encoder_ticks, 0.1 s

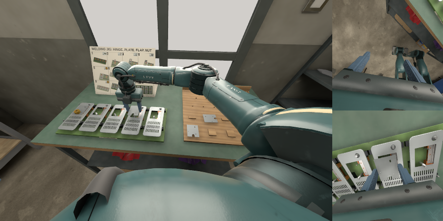R joints 82 15 -86 69 -99 89 84, 546 -56 70, 1 1 -100, -50 -87 -1, 55. L joints 138 83 -120 130 -75 99 44, 309 331 208, 0 0 -100, -5 -100 0, 94. Torso joints 374. Base. Head -25 46. Camera 102 -34 483, 63 -30 -72, -43 -90 0
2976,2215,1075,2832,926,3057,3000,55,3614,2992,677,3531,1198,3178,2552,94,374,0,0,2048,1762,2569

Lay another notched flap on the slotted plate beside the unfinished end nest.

2972,2216,1074,2827,924,3053,2995,49,3614,2992,677,3531,1198,3178,2552,94,374,0,0,2048,1762,2569
